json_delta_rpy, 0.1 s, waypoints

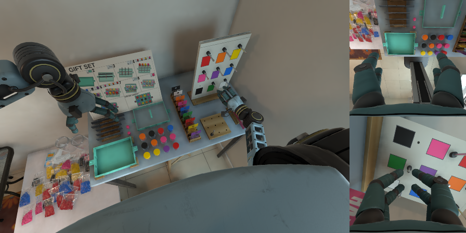R 503 -425 131, 98 14 -13, 8 33 94, 16, tips 19 -16 131, 19 16 131, -19 16 131, -19 -16 131. L 414 156 312, 0 0 -100, 0 -100 0, 112, tips 19 66 131, 19 -66 131, -19 -66 131, -19 66 131. Base. Camera 116 -21 722, 47 -16 -87, -32 -95 0

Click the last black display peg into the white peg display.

{"right": {"position": {"x": -27.1, "y": 16.8, "z": -1.4}, "rotation": {"roll": -5.5, "pitch": 12.4, "yaw": 12.8}, "thumb": {"thumb_x": 0.0, "thumb_y": 0.1, "thumb_z": 0.0}, "index": {"index_x": 0.0, "index_y": 0.0, "index_z": 0.3}, "middle": {"middle_x": 0.0, "middle_y": -0.1, "middle_z": -0.7}, "ring": {"ring_x": 0.0, "ring_y": 0.5, "ring_z": -0.8}}, "left": {"position": {"x": 0.5, "y": -0.3, "z": -0.1}, "rotation": {"roll": 0.0, "pitch": -0.1, "yaw": 0.0}}}
